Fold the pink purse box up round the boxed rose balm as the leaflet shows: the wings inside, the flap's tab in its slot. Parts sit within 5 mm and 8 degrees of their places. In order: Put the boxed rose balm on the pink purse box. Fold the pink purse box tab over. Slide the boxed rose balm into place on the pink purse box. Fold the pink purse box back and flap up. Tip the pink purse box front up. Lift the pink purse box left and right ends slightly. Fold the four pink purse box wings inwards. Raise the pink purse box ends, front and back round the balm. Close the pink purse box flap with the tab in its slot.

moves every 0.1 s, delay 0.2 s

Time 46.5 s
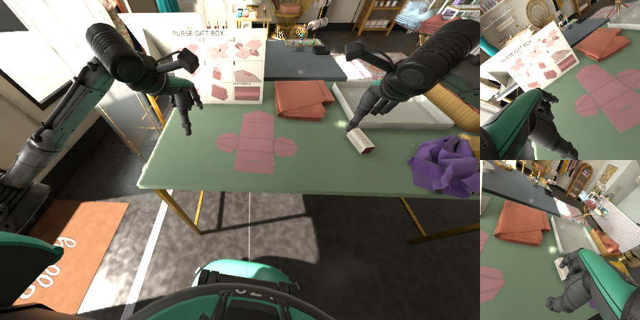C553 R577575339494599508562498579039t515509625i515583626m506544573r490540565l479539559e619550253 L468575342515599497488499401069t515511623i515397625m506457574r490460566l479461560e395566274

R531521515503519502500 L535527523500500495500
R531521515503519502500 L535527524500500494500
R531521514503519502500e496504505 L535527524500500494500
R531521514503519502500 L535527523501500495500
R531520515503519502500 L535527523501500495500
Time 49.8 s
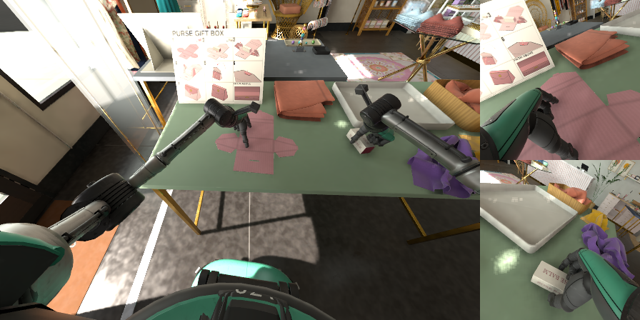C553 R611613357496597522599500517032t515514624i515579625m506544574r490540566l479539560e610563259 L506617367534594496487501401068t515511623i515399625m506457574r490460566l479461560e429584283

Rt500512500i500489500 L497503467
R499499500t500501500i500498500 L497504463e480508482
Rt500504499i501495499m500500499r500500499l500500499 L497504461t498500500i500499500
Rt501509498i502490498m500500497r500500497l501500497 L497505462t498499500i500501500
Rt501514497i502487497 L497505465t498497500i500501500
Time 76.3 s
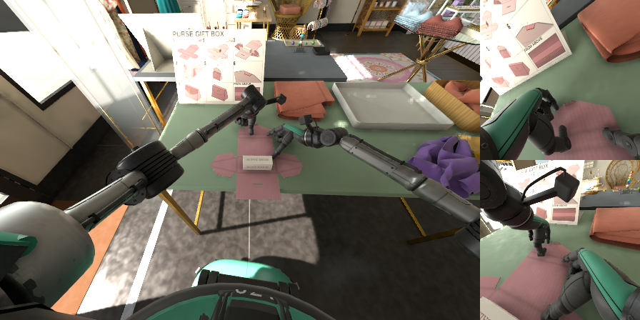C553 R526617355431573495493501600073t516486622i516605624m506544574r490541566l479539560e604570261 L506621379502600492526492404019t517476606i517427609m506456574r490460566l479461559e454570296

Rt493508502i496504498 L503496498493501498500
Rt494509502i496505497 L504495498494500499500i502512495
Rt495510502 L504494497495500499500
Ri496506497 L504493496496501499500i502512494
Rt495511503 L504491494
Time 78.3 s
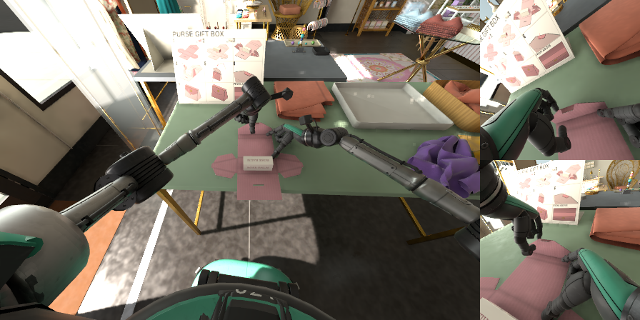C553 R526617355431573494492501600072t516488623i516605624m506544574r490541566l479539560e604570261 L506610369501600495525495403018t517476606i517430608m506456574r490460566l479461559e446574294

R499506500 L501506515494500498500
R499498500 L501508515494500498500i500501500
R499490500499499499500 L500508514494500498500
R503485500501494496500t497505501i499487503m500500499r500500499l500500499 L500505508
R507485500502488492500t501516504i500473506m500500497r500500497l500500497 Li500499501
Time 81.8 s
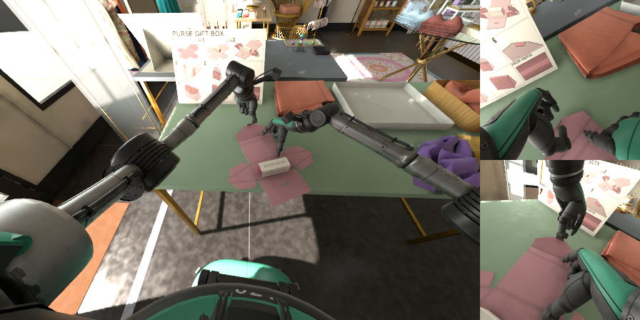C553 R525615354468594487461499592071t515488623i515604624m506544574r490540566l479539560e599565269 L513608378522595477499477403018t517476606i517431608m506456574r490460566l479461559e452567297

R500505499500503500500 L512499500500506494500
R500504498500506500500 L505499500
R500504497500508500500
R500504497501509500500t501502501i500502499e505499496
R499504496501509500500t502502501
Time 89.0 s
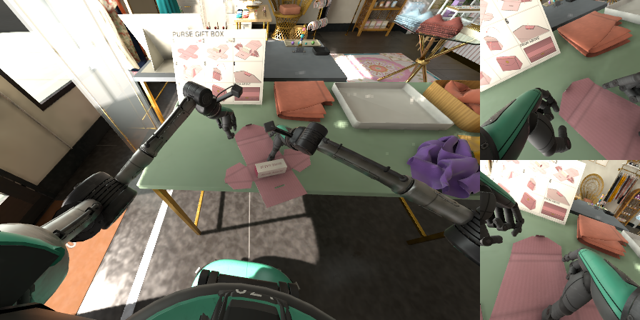C553 R525615350467594511514493599070t515489623i516606624m506544574r490540566l479539560e601571263 L491611360531592476487479403018t517476606i517431608m506456574r490460566l479461559e424583282

Rt500504501 L502516499499500500500
L506510502
L508504504
Rt500504501 L509500506
L509499508
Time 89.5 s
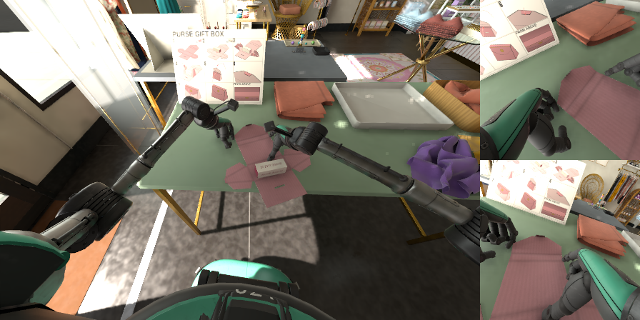C553 R525615350467594511514493599071t515489623i516606624m506544574r490540566l479539560e601571263 L489620358531591474487477403018t517476606i517431608m506456574r490460566l479461559e423586279

L510500511
Rt500503500 L512500512
L514500512
Rt500504501 L514499511
Rt500503501 L514500510
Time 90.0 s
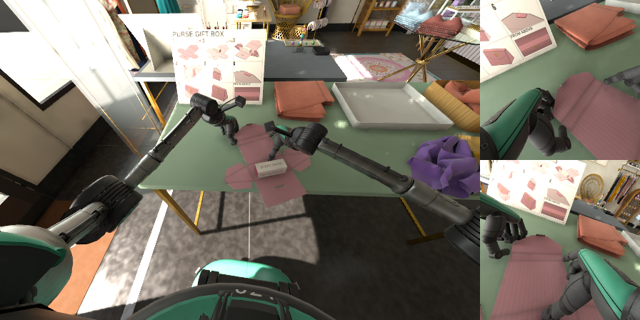C553 R525615350467594511514493599071t515489623i516606624m506544574r490540566l479539560e601571263 L495620362531591474487477403018t517476606i517431608m506456574r490460566l479461559e428584283

L515500509
L515500508
L514500507
L511501505
R500503500 L508500503m499501501
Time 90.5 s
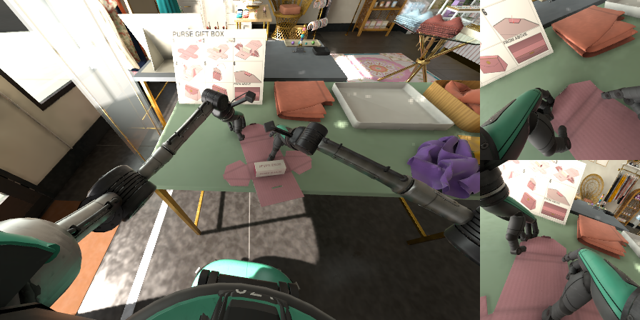C553 R525615350467594511513493599071t515488622i516606624m506544574r490540566l479539560e601571263 L502620368531591474487477403018t517476606i517431608m506456574r490460566l479461559e436581287

R500498500 L501496502i500500499
R501494500500500500500t501504501 L496490503
R507495503496497500500t501501500e505490504 L499482510500498499500
R512498505492495501500t500497500e505486506 L509476516500497499500
R510500504494496501500 L521481519499497499500m501499500
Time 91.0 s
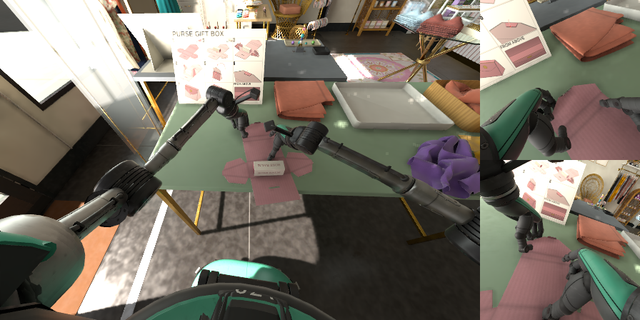C553 R525614350467594511513493599068t515491623i516606624m506544574r490540566l479539560e602571263 L504618370531592474487477403017t517476606i517431607m505457575r490460566l479461559e439579289

R505499502 L529489520499498498500
L536496516i500500501
L539499511501499499500
L527501505
L510501501
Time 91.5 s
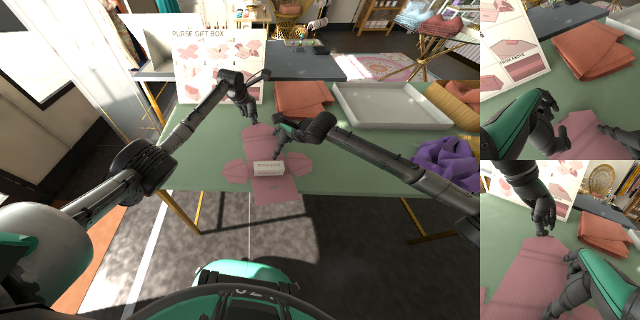C553 R528614351466594502508501600071t515488623i516606624m506544574r490540566l479539560e603567264 L516610379535590474490476403018t517476606i517431607m506456575r490460566l479461559e452569296

hold
hold
hold
hold
hold
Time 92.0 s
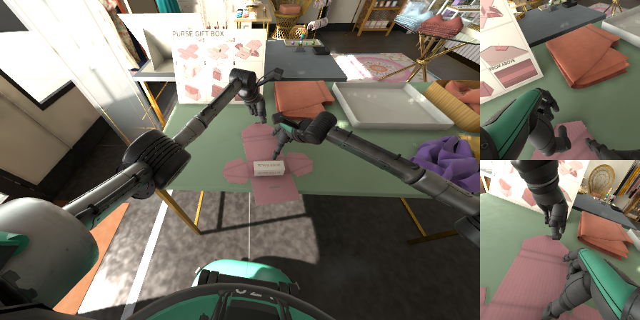C553 R528614351466594502508501600071t515488623i516606624m506544574r490540566l479539560e603567264 L523610381535590475491477403018t517476606i517431608m506456575r490460566l479461559e458565297

R501499499 L501499500
hold
hold
hold
hold
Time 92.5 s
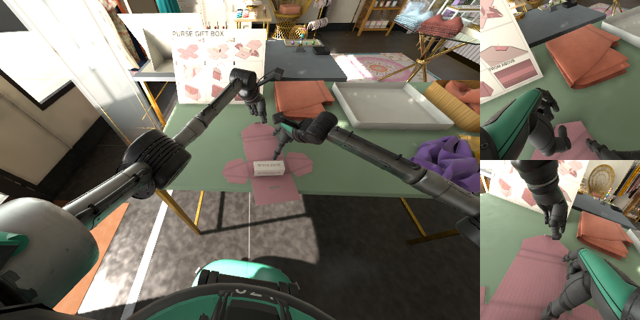C553 R529613351466594502508501600071t515488623i516606624m506544574r490540566l479539560e603567264 L523610381535590475491477403018t517476606i517431608m506456575r490460566l479461559e458565297

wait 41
B500497502
B500489511
B500476523
B500464534
B501454542
B502449548
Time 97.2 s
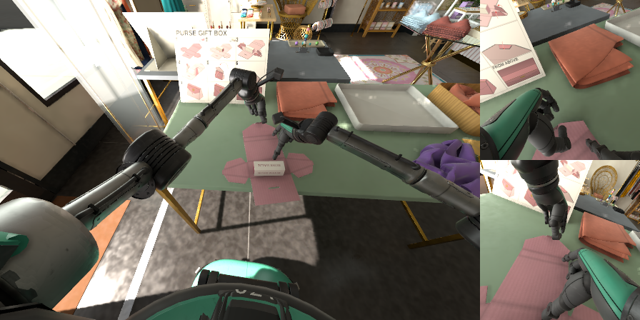C553 R529613351466594502508501600071t515488623i516606624m506544574r490540566l479539560e605567264 L524610381536590475491477403018t517476606i517431608m506456575r490460566l479461559e460565297

B502447550
B501450548
B501456542
B501465532
L498500500 B500477521
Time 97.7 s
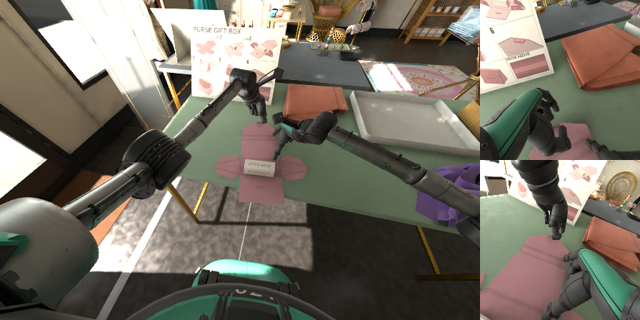C553 R528614351466594502508501600071t515488623i516606624m506544574r490540566l479539560e603567264 L523610381535590475491477403018t517476606i517431608m506456575r490460566l479461559e458565297

hold
hold
hold
hold
hold
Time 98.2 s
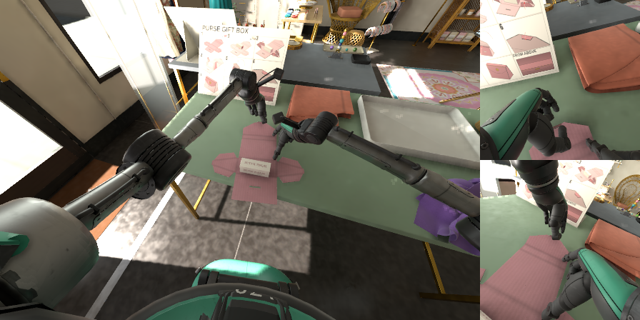C553 R529614351466594502508501600071t515488623i516606624m506544574r490540566l479539560e603567264 L523610381535590475491477403018t517476606i517431608m506456575r490460566l479461559e458565297

hold
hold
hold
hold
hold
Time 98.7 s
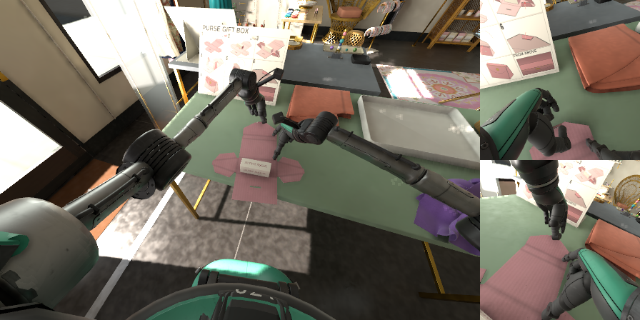C553 R529614351466594502508501600071t515488623i516606624m506544574r490540566l479539560e603567264 L523610381535590475491477403018t517476606i517431608m506456575r490460566l479461559e458565297

hold
hold
hold
hold
hold
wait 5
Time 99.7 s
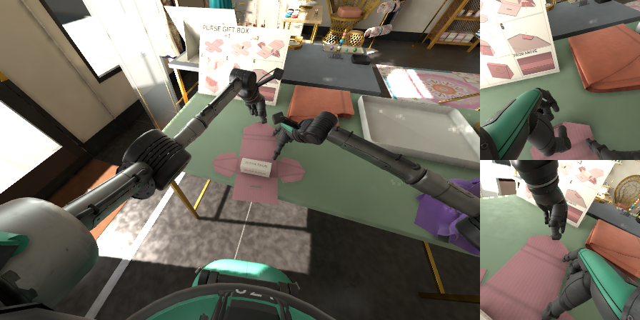C553 R529614351466594502508501600071t515488623i516606624m506544574r490540566l479539560e603567264 L523610381535590475491477403018t517476606i517431608m506456575r490460566l479461559e458565297

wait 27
R500498499i500497501 L499499500
R498488497500501499500t500505501i500488502 L495498500501498504500
R495477494500503498500t500511501i500483501 L490497499501497508500
R491476489500503496500t500513501i500486501 L488496499501496509500
R486481484500503496500t500512500i500495500 L488497499501496509500
R481488480500503496500t500511500i500495500 L490498499501497509500
R479493477499503496500t500503500i500494500m500500499r500500499l500500499 L491499498501497509500
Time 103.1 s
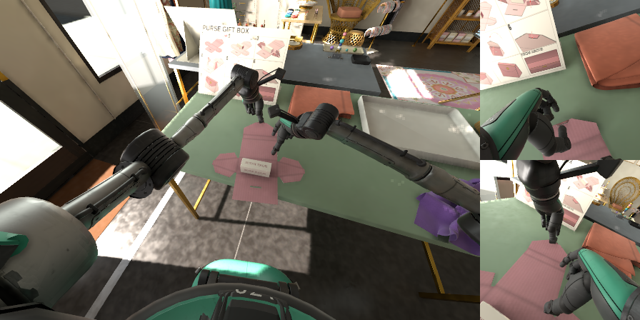C553 R526605348469595504512500599050t515501625i516588626m506544574r490540566l479539560e603566265 L519609381527594478498478403018t517476606i517431608m506456575r490460566l479461559e457565298

R480497476499503497500t500501500i500499500m499500500r499500500l501500500 L493499498501496509500
R482499477499503497500t500502500i500498500m499500500e492503506 L493501498500496509500
R483501477499503498500t500508500i500493500m500500499r500500499l500500499e492503506 L495503498499496508500
R484501477499503498500t500499500i499500500m501500500r501500500l500501500e491504505 L496505497499496507500
R485502477499503498500t499500500l500501500 L496506497500496507500
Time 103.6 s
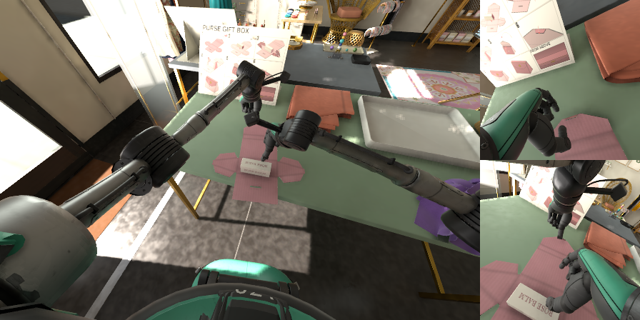C553 R516603335475597505518500598040t515508625i516584626m505544574r490540566l479539560e600567268 L514610380512597480507479403018t517476606i517431608m506456575r490460566l479461559e457564298

R486502478500503498500t500498500r500500501l500500501 L497506497500497507500
R492502486i500501500 L498505499500498504500
R497500495
L500500500
hold
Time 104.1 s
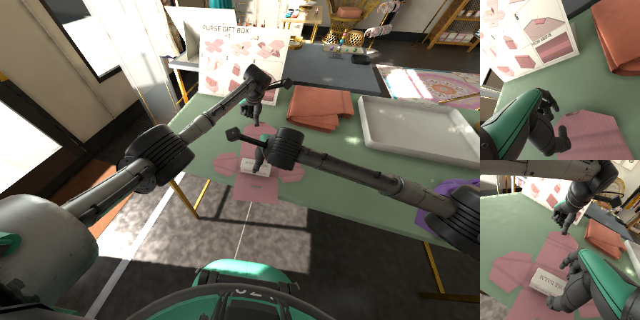C553 R511604326478597506522499597040t515509625i515584626m507544574r490540566l479539560e596570269 L512612379504598480515479403018t517476606i517431608m506456575r490460566l479461559e460563298

R500501500t499502500i500498500
R500505500t499504500i500496500
R500510500499500500500t500504500i500496500
R501513500t500504500i500497500
R500513499i500496500r500500499l500500499
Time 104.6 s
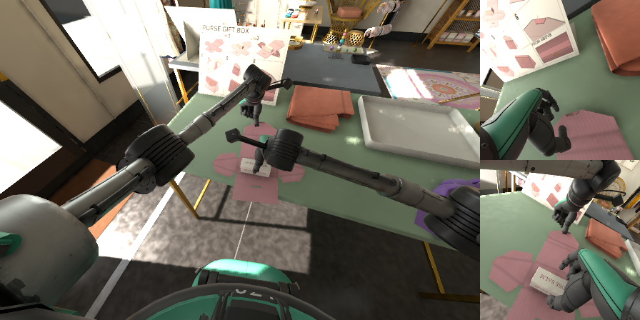C553 R511605326478597505522500598036t515511625i515581626m507544574r490540566l478539560e596570269 L512613379504598480515479403018t517476606i517431608m506456575r490460566l479461559e460563298

R500513499t500500499i500499500r500500499
R500512499t500501500r499500500
R500507500r500500501l501500500
R501502500
hold
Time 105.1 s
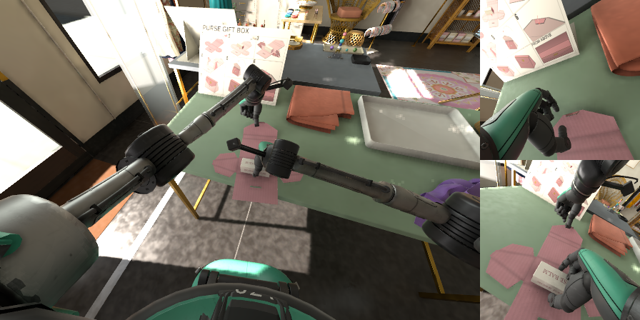C553 R511612325478598504522500598032t515514624i515579626m507544574r490540566l478539559e595573267 L512613379504598480515479403018t517476606i517431608m506456575r490460566l479461559e460563298

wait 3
Rt500506500i500494500
Rt500511500i500488500
Rt500512500i500487500
Rt500506500i500493500
Rt501502499i501495499r500500499
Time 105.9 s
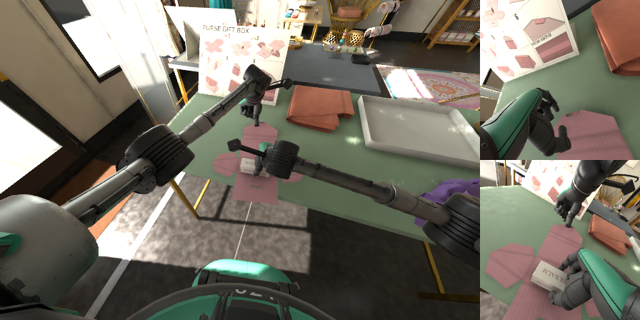C553 R511612326478597505522500597023t515520625i515573626m507544574r490540566l479539559e596573267 L512613379504598480515479403018t517476606i517431608m506456575r490460566l479461559e460563298

Rt501508498i502490497m500500498r500500498l500500499
Rt501514497i502485496m500500497r500500497l500500497
Rt501516496m500500497r500500497
Rt501517496i502485496m500500497r500500497l501500497
Rm500500497r500500497
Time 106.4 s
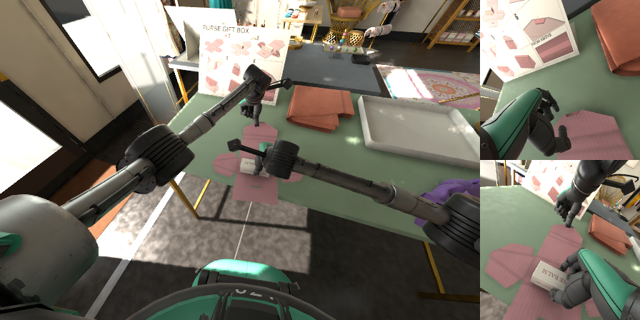C553 R511612326478597505522500597019t515522625i515568625m507544572r490540564l479539557e596573267 L512613379504598480515479403018t517476606i517431608m506456575r490460566l479461559e460563298

Rt501515497m500500497r500500497l501501498
Rm500500497r500500497l500500498
hold
Rm500500497r500501497l500500498
R500498500500499500500
R501496501500498500500m500500497
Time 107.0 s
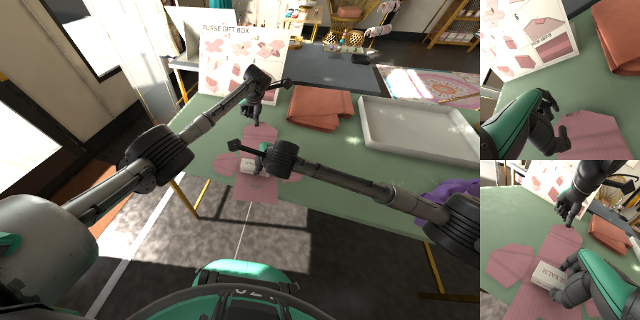C553 R511612326478597505522500597018t515523624i515568626m507544567r491540559l479539554e596573267 L512613379504598480515479403018t517476606i517431608m506456575r490460566l479461559e460563298

R503496504500495500500m500501498r499501499l500501499
R505498508500492500500
R505501508500492500500e508492499
R503503504t502516496r500501499l500501499
hold
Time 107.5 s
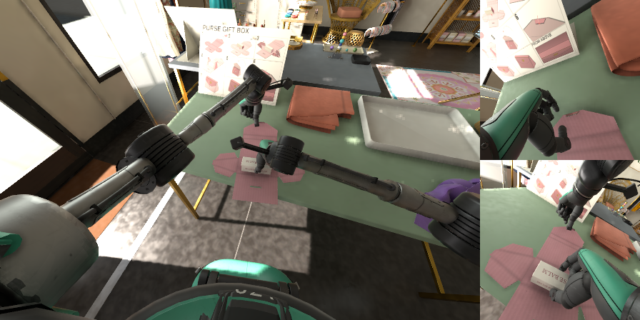C553 R512611327478597503515500599019t515523624i515568626m507545563r490542557l479541552e597571267 L512613379504598480515479403018t517476606i517431608m506456575r490460566l479461559e460563298

R500501499500500500500
hold
hold
hold
Rt501514497i501487497r500501500
Rt500504500i500500501m500500501
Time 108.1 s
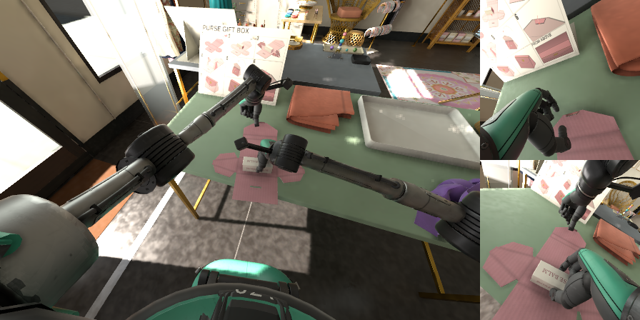C553 R513612328478597502511500599018t515523624i515568626m507545563r490542556l478542551e599570266 L512613379504598480515479403018t517476606i517431608m506456575r490460566l479461559e460563298

Rt500490502i499519502m500499505r500499502l500500501
Rt500475501i499529500m499500507r500499503l501499503
Rt500471499i500530497m499501507r500499505l501498506
Rt500479498i501519496m500500506r500499504l501498507
Rt500486497m500499504r500497504
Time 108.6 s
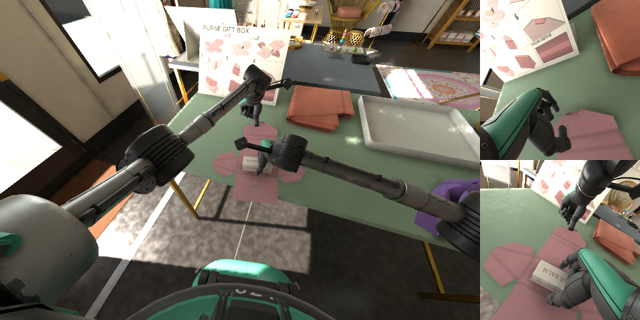C553 R513612328478597502511500599047t515506626i514593627m506544569r490542558l479541553e599570266 L512613379504598480515479403018t517476606i517431608m506456575r490460566l479461559e460563298

Rt500493498r500498504l500499502
Rl500500501
R506495500500496499500t500508501i500494502r500501503l500500501
R516488499500488498500t500514501i500489502
R524485498500483498500t500514499i500488501
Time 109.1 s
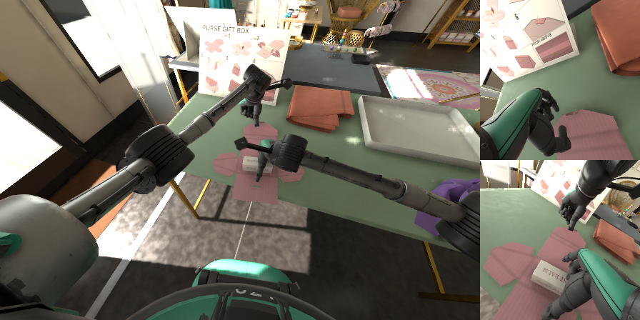C553 R513612328478598502511501599071t515489623i515606624m506544574r490539565l479539559e599570266 L512613379504598480515479403018t517476606i517431608m506456575r490460566l479461559e460563298

R525488498500481498500t500511494i500489497
R524491499501481498500t500511487i500490491
R523495498501481497500t501511485i501488484
R523497498502482497500t500505491i501490486
R522498498502482497500t500505494i500497492
